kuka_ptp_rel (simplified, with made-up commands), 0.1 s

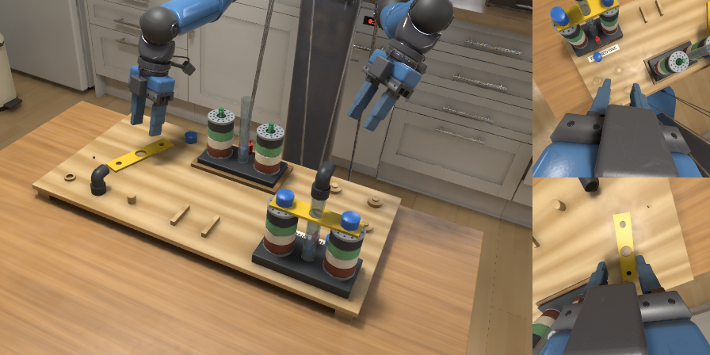R joints -2 1 95 -4 -83 19, 488 -215 118, 21 -7 -97, -29 -96 0, 54. L joints 20 -10 126 24 -97 -48, 430 246 252, 41 -28 -87, -57 -82 0, 37. Torso joints 790. Base. Camera 1306 383 741, -75 -27 -60, -40 91 8

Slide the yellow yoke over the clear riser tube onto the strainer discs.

R: PTP_REL {A1 0.86, A2 0.89, A3 -2.30, A4 0.42, A5 1.04, A6 0.16}
